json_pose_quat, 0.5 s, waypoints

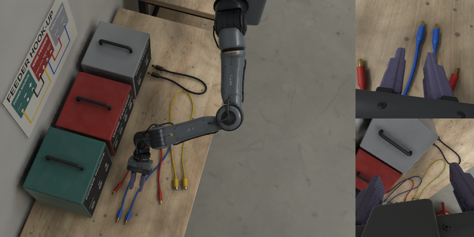R 455 60 552, 2 13 -99, -81 -57 -9, 94. L 364 758 105, 12 75 -65, 98 -18 -4, 28. Base. Camera 203 1256 1913, 1 -41 -91, -100 -6 2
{"right": {"position": [0.455, 0.060, 0.552], "rotation": [0.061, -0.887, 0.457, 0.020], "gripper": 0.094}, "left": {"position": [0.364, 0.758, 0.105], "rotation": [0.279, -0.704, -0.575, -0.311], "gripper": 0.028}, "base": [0.000, 0.000, 0.000]}

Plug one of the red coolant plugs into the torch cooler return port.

{"right": {"position": [0.454, 0.060, 0.552]}, "left": {"position": [0.446, 0.729, 0.079], "rotation": [0.200, -0.792, -0.439, -0.375]}}
